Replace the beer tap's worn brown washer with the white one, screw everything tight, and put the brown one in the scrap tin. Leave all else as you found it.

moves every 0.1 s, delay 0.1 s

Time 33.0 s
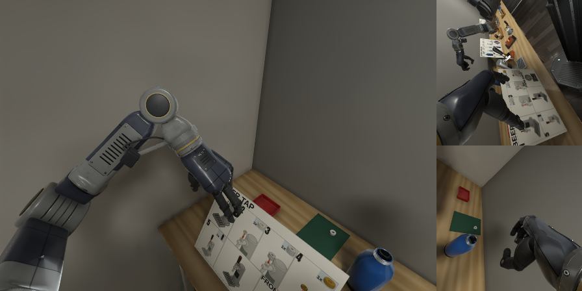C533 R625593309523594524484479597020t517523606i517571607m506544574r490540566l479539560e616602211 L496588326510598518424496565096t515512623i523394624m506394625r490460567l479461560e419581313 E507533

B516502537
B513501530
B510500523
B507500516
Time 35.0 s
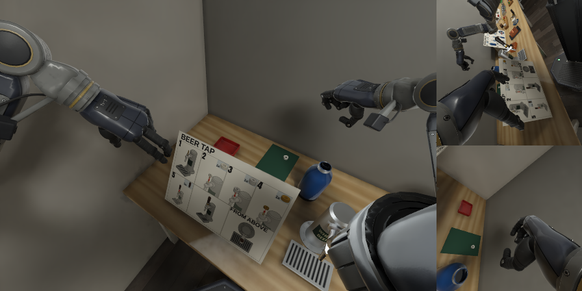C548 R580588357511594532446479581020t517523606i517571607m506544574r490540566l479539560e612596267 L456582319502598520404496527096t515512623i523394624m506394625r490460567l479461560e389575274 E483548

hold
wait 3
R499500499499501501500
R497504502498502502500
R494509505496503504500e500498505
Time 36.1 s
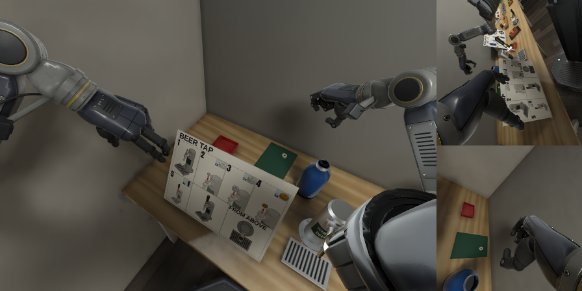C549 R574597362503598517459485590020t517523606i517571607m506544574r490540566l479539560e612594273 L456582318502598520404496527096t515512623i523394624m506394625r490460567l479461560e389575274 E483549

R483533515488514508500e500492516
R483537516487516508500e498492519
R483541515487519507500e497491521
R484544514487521505500e497490522
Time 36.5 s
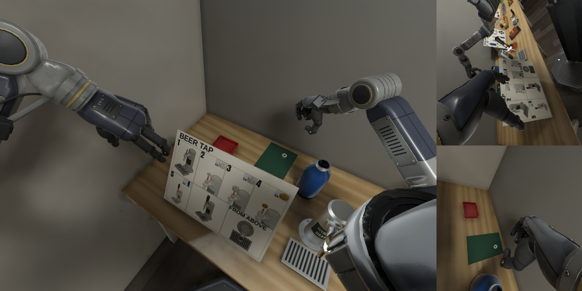C549 R567614369493600498483501599020t517523606i517571607m506544574r490540566l479539560e611590280 L456582318502598520404496527096t515512623i523394624m506394625r490460567l479461560e389575274 E483549

R486546513488522503500e496489524
R489548512490522501500e494489524
R492548511493523499500e493489524
R496547510495524497500e491489525
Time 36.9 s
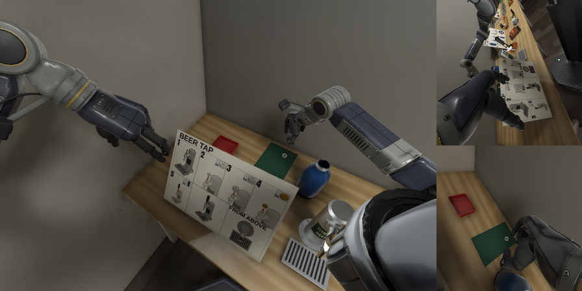C549 R562635374487598485516517597020t517523606i517571607m506544574r490540566l479539560e609585290 L456582318502598520404496527096t515512623i523394624m506394625r490460567l479461560e389575274 E483549

R501544509498523496500e490488525
R506541509501521495500e489488524
R510536509503520494500e488489523
R512531509505518494500e487490522
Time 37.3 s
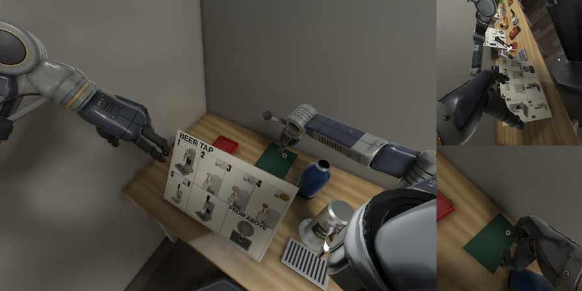C549 R564654379490599488547515587020t517523606i517571607m506544574r490540566l479539560e604580300 L456582318502598520404496527096t515512623i523394624m506394625r490460567l479461560e389575274 E483549

R513525510507516494500e486488522
R515520511509514494500e486490520
R515515511509512494500e485492519
R514510511509510495500e487494515
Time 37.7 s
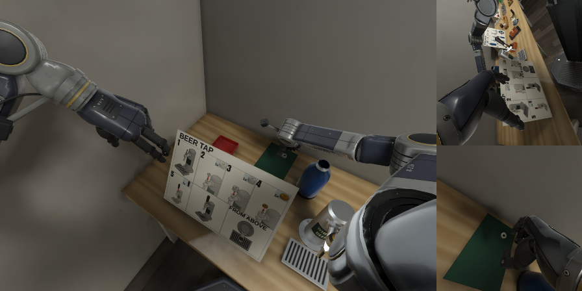C549 R571664384497600501566501575020t517523606i517571607m506544574r490540566l479539560e599576309 L456582318502598520404496527096t515512623i523394624m506394625r490460567l479461560e389575273 E483549

R512506511509508496500e488494513
R510504509508506497500e490495510
R508501507507504498500e492495508
R506500505505503499500e494496506
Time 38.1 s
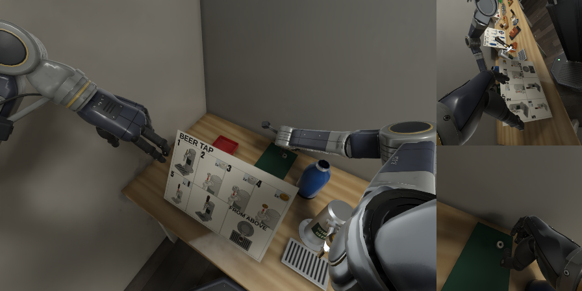C549 R576667390502599513572490568020t517523606i517571607m506544574r490540566l479539560e595574313 L456582318502598520404496527096t515512623i523394624m506394625r490460567l479461560e389576273 E483549

R504500503503501499500e495499505
R502499501
hold
hold
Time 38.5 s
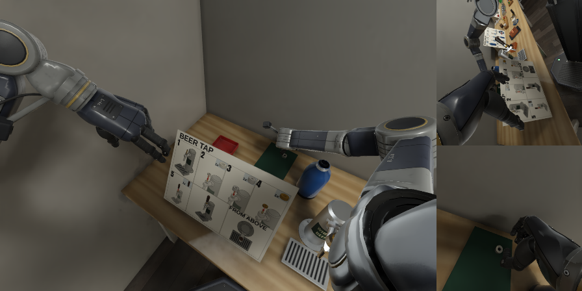C549 R577666391503599515573487567020t517523606i517571607m506544574r490540566l479539560e594573314 L456582318502598520404496527096t515512623i523394624m506394625r490460567l479461560e389575273 E483549

R499500499
R500507499496501501500e497510500
R500515499493501502500e494519501
R501521499491500502500
R501522500490500502500
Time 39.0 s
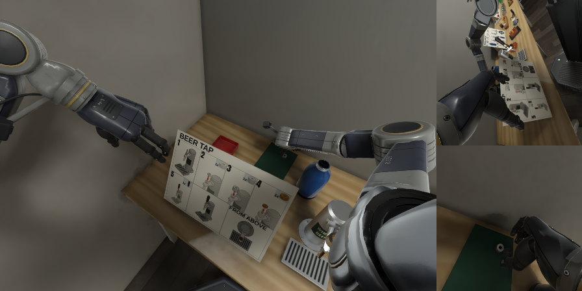C549 R577670391502600510574492567020t517523606i517571607m506544574r490540566l479539560e593576314 L456582318502598520404496527096t515512623i523394624m506394625r490460567l479461560e389575274 E483549

R501519499493500501500
R500516498
R500513499
R499511499t500504500i500496500
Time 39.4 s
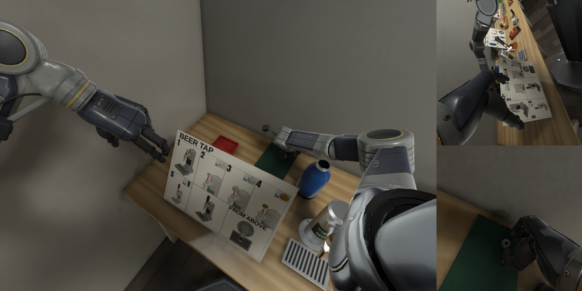C549 R578680390500600499574500568020t517523606i517571607m506544574r490540566l479539560e588584315 L456582318502598520404496527096t515512623i523394624m506394625r490460567l479461560e389575273 E483549

R499506499t501512500i501489500
R500502499i501489500
Ri501495500
R499499498500499500500t500497500i500500499
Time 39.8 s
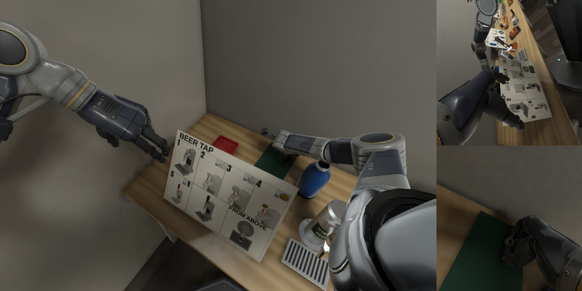C549 R578682391500600500574500568008t517531607i518563608m506544574r490540566l479539560e587585315 L456582318502598520404496527096t515512623i523394624m506394625r490460567l479461560e389575273 E483549

Rt500497498i501497498m500500498r500500498l500500498
Rm500500497r500500497l501500497
Rt500502498i500496499m500500497
R500499499i500497500m500500497r500500497l501501497
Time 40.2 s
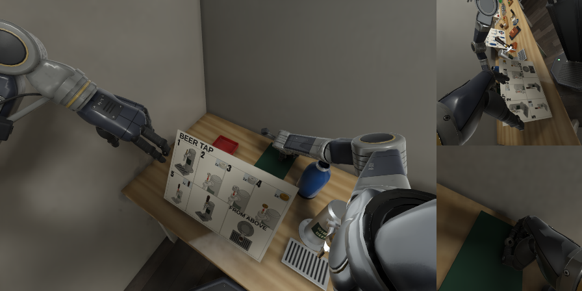C549 R577682390500600500573500568010t517528606i518562607m506544572r490540564l479539557e588585315 L456582318502598520404496527096t515512623i523394624m506394625r490460567l479461560e389575273 E483549

Rm500500497r500500497
Rt500502499i500496499m500500497l500500498
R500497499m500500497r500500497l500500498
R500488499i501496499m500500497
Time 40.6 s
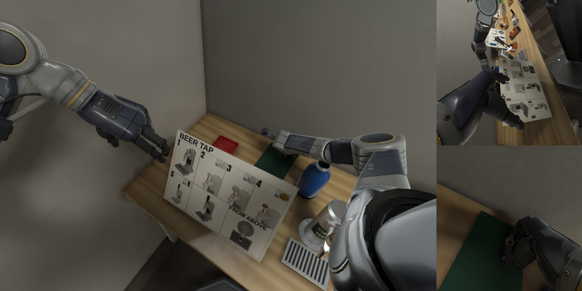C549 R578682391500600500573500568009t517530606i518562608m506544568r491540561l479540555e588585315 L456582318502598520404496527096t515512623i523394624m506394625r490460567l479461560e389575274 E483549

R500475498m500500497r499501498l500501498e508482501
R500464497500499500500e513475498
R500457495500498500500e516472495
R500453492500493500500t500502499m500501499r500501499l500501499e521468489
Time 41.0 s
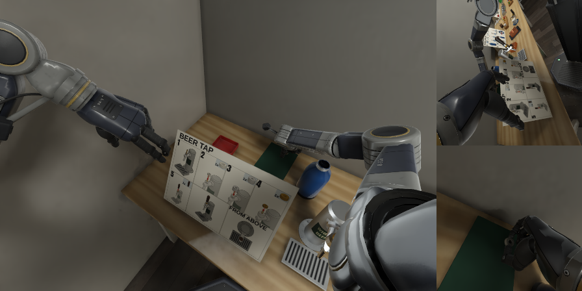C549 R578671390500600500572500569008t517530606i518562608m506544565r490541558l479541553e594575314 L456582318502598520404496527096t515512623i523394624m506394625r490460567l479461560e389575273 E483549

R500450489500486500500e524463484
R500448487500483500500e524460480
R500448485499483500500e521462477
R500448484499483500500e519460473
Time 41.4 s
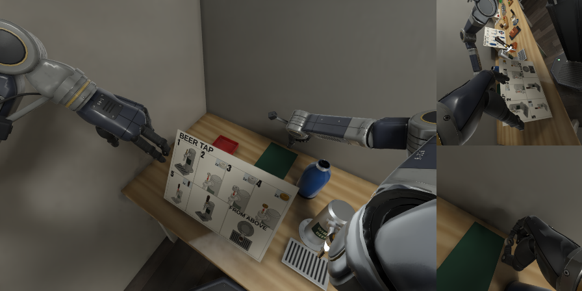C549 R578649385501600500557499582009t517530606i518562608m506545564r490542558l478541552e604558305 L456582318502598520404496527096t515512623i523394624m506394625r490460567l479461560e389575273 E483549

R501448484500482501500e516461471
R500448483500482501500e514465468
R500449482499482500500e515477465
R500452480499482500500e516491463
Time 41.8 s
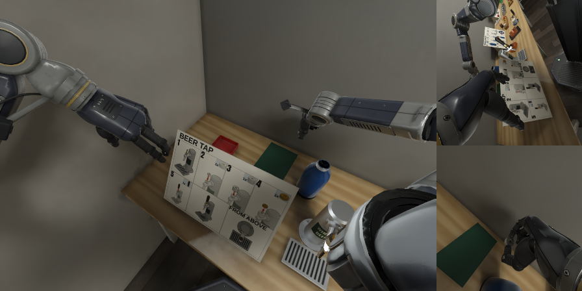C549 R578626379501600500533500594009t517530606i518562608m506545564r490542558l478541552e611543290 L456582318502598520404496527096t515512623i523394624m506394625r490460567l479461560e389575274 E483549

R501455480500483500500e515497463
R501464483502484499500e512502468
R500472486504484497500e510507473
R499477487505484496500
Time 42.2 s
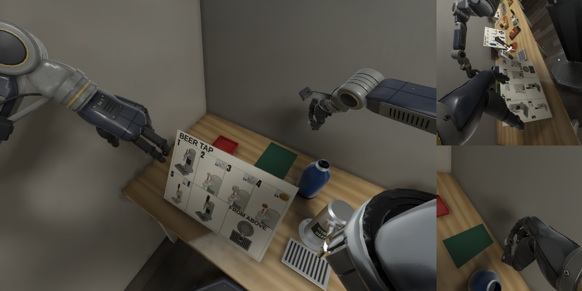C549 R579609371502600503508497600009t517530606i518562608m506545564r490542558l478541552e617543276 L456582318502598520404496527096t515512623i523394624m506394625r490460567l479461560e389575274 E483549

R499479487506484495500
R499481486507484495500t500501500i500495498r500501500
R500481486507484495500
R500481486506484495500
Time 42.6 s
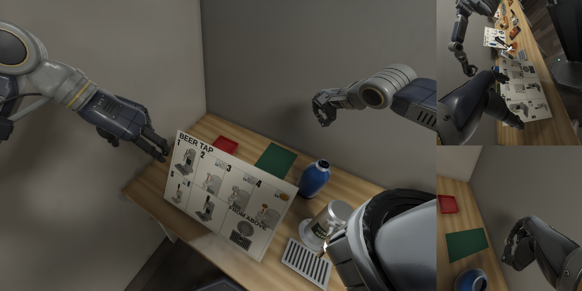C549 R579601367508599512487489598009t517530606i518562608m506545564r490542558l478541552e618544267 L456582318502598520404496527096t515512623i523394624m506394625r490460567l479461560e389575274 E483549

R500481485506483495500
R499482485506483495500
R500483485506484495500e505540484
R500485486505486496500e505564492 Le500501500
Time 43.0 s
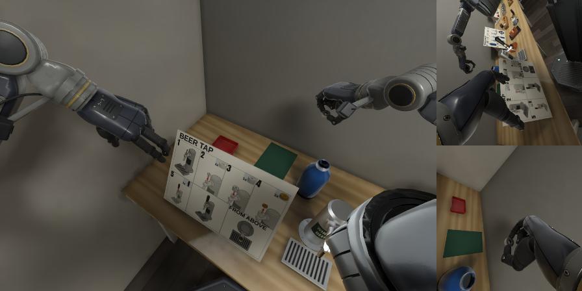C549 R579592361512596525459482589009t518530607i518562608m506545564r490542558l478541552e620553254 L456582318502598520404496527096t515512623i523394624m506394625r490460567l479461560e389575274 E483549

R501489489504489497500e501560499
R501494493502493498500e498533504
hold
hold
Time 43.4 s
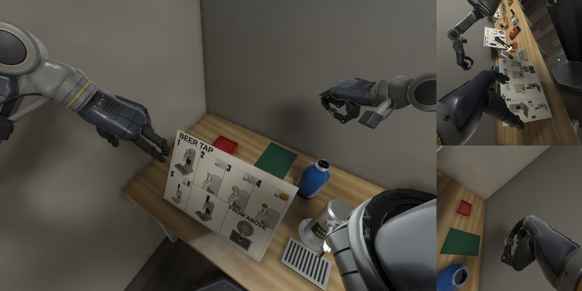C549 R579588357511594532446479581009t518530607i518562608m506545564r490542558l478541552e620569254 L455582319502598520404496527096t515512623i523394624m506394625r490460567l479461560e389576274 E483549

hold
hold
B499499495
B496497485
